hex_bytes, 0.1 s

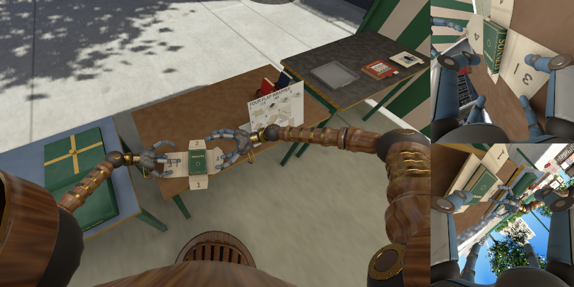R 9 769 472, -92 38 -8, -38 -92 -3, 175, tips 0 -95 180, 99 0 179, 0 99 179, -100 0 179. L -247 887 481, 76 57 33, -8 58 -81, 132, tips 0 76 179, 75 0 179, 0 -75 179, -76 1 179. Base. Camera 949, 0 84 55, 100 0 0

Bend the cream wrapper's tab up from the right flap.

7B87217618008008001798007EE7FA80080080080080080080080080085E7B77D58008008004648008008008008008008008008007FB7FB80E800800800
